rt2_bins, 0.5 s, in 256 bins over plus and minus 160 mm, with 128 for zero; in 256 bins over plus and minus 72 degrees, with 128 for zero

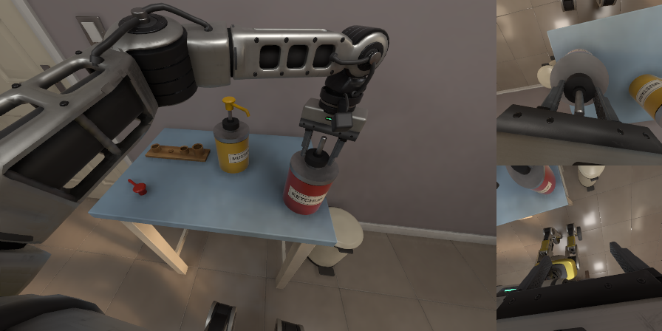R 231 -220 375, 0 0 -100, 6 -100 0, 110. L 454 -84 182, 0 0 -100, 32 95 0, 53. Base. Camera 120 17 443, 70 15 -70, 21 -98 0

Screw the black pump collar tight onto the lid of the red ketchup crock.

0 128 128 128 128 128 128 0 128 127 128 127 128 25 165 128 128 128
